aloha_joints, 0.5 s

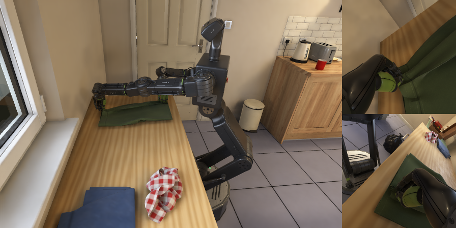R joints 36 44 -43 108 92 -91 -71, 348 -155 828, 1 0 -100, -50 87 0, 0, tips 16 49 120, 19 59 125, 3 55 124, -12 53 122, -28 54 109. L joints 78 3 -69 4 103 -60 -66, 689 133 834, 0 -1 -100, -57 82 0, 0, tips 18 -50 121, 19 -62 126, 3 -54 124, -12 -51 122, -27 -54 109. Torso joints 395. Base. Camera -64 1239 1574, 21 -83 -51, -96 -28 5
[1.357, 0.049, -1.201, 0.073, 1.798, -1.050, -1.154, 0.00, 0.018, -0.050, 0.121, 0.019, -0.062, 0.126, 0.003, -0.054, 0.124, -0.012, -0.051, 0.122, -0.027, -0.054, 0.109, 0.633, 0.765, -0.758, 1.888, 1.600, -1.593, -1.231, 0.00, 0.016, 0.049, 0.120, 0.019, 0.059, 0.125, 0.003, 0.055, 0.124, -0.012, 0.053, 0.122, -0.028, 0.054, 0.109, 0.395, 0.000, 0.000, 0.000]

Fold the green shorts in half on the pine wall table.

[1.327, 0.145, -1.266, 0.296, 1.785, -1.001, -0.994, 0.00, 0.017, -0.051, 0.119, 0.020, -0.050, 0.122, 0.004, -0.054, 0.124, -0.013, -0.057, 0.122, -0.027, -0.059, 0.109, 0.634, 0.767, -0.757, 1.883, 1.602, -1.595, -1.236, 0.00, 0.018, 0.063, 0.113, 0.020, 0.044, 0.119, 0.004, 0.050, 0.122, -0.012, 0.052, 0.121, -0.028, 0.055, 0.109, 0.395, 0.000, 0.000, 0.000]
